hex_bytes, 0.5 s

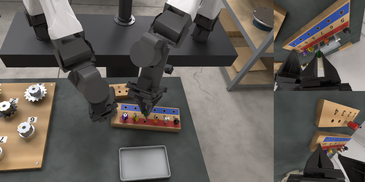R -14 552 320, 51 84 -21, 85 -45 27, 0. L 78 507 293, -16 78 -60, 87 -18 -46, 14. Camera 577, 8 81 58, 100 -10 0

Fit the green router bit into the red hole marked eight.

800801800800800800FFF8387CC8707EF7EC7EFF15
